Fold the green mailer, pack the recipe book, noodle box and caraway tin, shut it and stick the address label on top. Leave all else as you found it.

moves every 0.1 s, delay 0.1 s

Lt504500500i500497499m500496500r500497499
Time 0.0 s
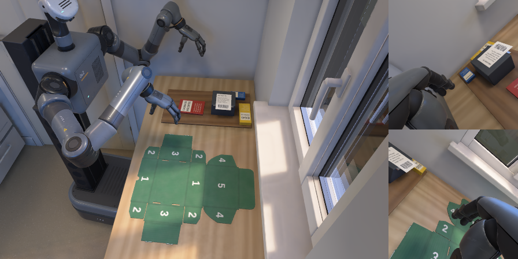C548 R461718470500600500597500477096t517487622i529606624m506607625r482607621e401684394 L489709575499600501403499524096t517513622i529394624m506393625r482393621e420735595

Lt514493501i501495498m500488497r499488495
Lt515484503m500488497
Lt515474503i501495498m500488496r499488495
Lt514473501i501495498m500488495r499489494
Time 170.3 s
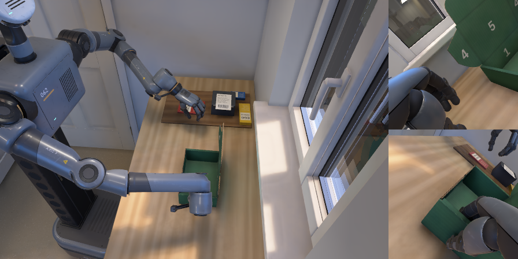C548 R493759388499600500500500600004t517549623i526571624m506569623r486567620e414682370 L492735483524596489413527541031t516477624i526429625m506430624r485429621e397686562

Ri501489498r499498499
Ri501489497r499498499 Le493514494
Ri501489497r499498499 L500500499e487527488
Ri501489498r499499500 Le485530484
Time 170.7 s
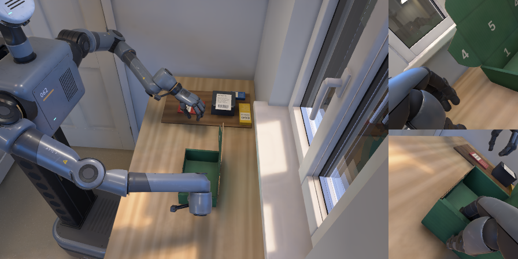C548 R493759388499600500500500600004t517549623i526571624m506569623r486567620e414682370 L492735483524596489413527541031t516477624i526429625m506430624r485429621e396688561

Ri501489498r499499500 Le486529482
Ri501489498r499499500 L501500499e486530479
Ri501489497r499498500 Le486530476
Ri501489497r499498500 L500499499e486528473
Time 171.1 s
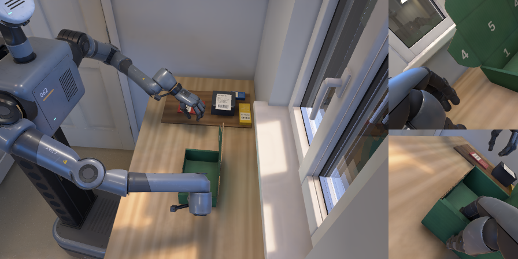C548 R493759388499600500500500600004t517549623i526571624m506569623r486567620e414682370 L492735483524596488413527541031t516477624i526429625m506430624r485429621e390701554

Ri501489497r499498499 Le489523476
Ri501489498r499498499
Ri501489498r499498499
Ri501489498r499499500
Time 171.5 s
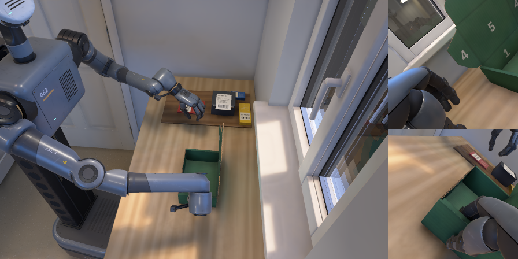C548 R493759388500600500500500600004t517549623i526571624m506569623r486567620e414682370 L492735482524596489413526541031t516477624i526429625m506430624r485429621e385710545

Ri501489498r499499500
Ri501489498r499499500
Rt503518492i501489497r499498500 Lt500502500i500497500m500499500
Ri501489497r499498500 Lt500515502i502481500m500489501r500496500
Ri501489497r499498499 Lt500534499i504464495m500474499r498483500
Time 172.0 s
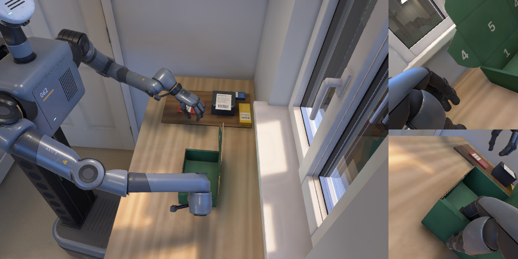C548 R493759388499600500500500600004t517549623i526571624m506569623r486567620e414682370 L492735483524596489413526541032t516478624i526429625m506429624r485429621e385710545

Ri501489498m500492497r499498499 Lt500551487i505450484m500451489r496462495
Ri501489498r499498499 Lt501544482i504463485m500454485r495452488
Ri501489498r499499500 Lr496459484
Ri501489497r499499500 Lt500512491i501490493m500487493r498476487
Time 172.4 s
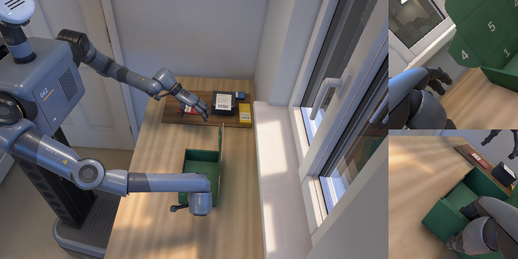C548 R493759388499600500500500600004t517549623i526571624m506569623r486567620e414682370 L492735483524596489413526541096t517530612i531377612m506379614r481386615e385710545

Ri501489497r499499500 Lt500504496m500493495
Ri501489497r499498500 Lr500496497
Rt503517493i500490498r499498500 Li500500501m500499500r500500501
R500500500t501508497i501495499m500496499r500499500 L500494511502508501500t500495504i499507506m500508507r501507506
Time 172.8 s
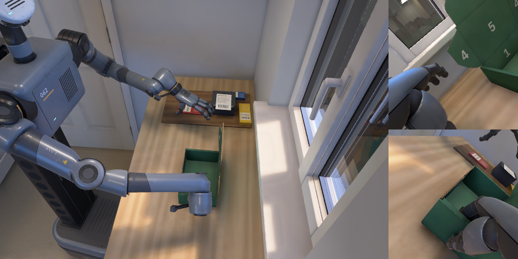C548 R493759388499600500500500600004t517549623i526571624m506569623r486567620e414682370 L492735483524596489413526541096t517536607i532371607m506370608r480370605e385710545

Rt500500499i500501500m500501500r500501500 L499485528504520502500t500491508i499511509m500511509r501511509
R500499500t500499500 L498478539505527503500t500490509i499507505m500506504r501506505e511447545
Rt500498500i500501500m500502500r500502500 L497476541505528503500i499505504m500505503r501505504e510454532
R500498500t500498500i500502500m500502500r500503500 L497475540506529504500t500497502i500501500m500501500e513460522
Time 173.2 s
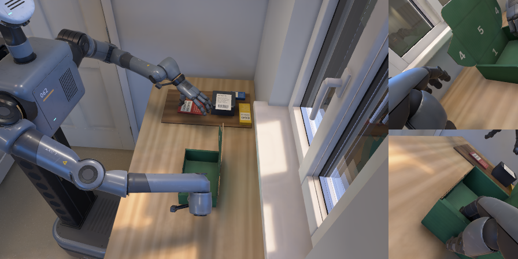C548 R493759387499600500500500600007t516547623i526572624m506570623r486568620e414682370 L492730492519598489425522563096t517529614i531379614m506378615r481379612e389696558

R500498499t500497500i500503500m500503500r500504500 L497473539507530504500t500499500i500503502m500502501e517467514
R501487499t500484500i501510500m500509501r499509500 L497472540506531504500t500503498i500501501m500501501r500501500
R501465500t500474500i501514500m500515501r499513501 L497473541506532504500t500499501i500499500m500499500
R499449497501505499500t501475500i502517500m500518501r499515501 L497473541506531504500t500494503i500503501m500502501
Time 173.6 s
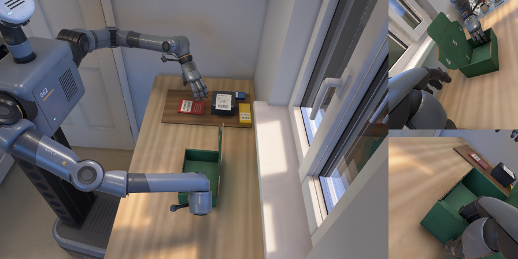C548 R493757387499600500500500600016t516543623i526577624m506574623r485573620e413682368 L490719510509599492460511591096t517527615i530382616m506380616r481381614e395682565

R496446489502513498500t500472500i502517500m500519500r499516500 L496473541506531504500t500501500i500501500m500501501
R493452482504520497500t500476500i502517499m500518500r498519500e467497453 L495476535506528503500t500501499i500502501m500501500e525475498
R492458478505526497500t500479500i501513499m500515500r498517500 L496482525504520503500t499497502i500503502m500502501e518478499
R491463477505528497500t500482500 L498489516503512502500t499490504i500506503m500503501
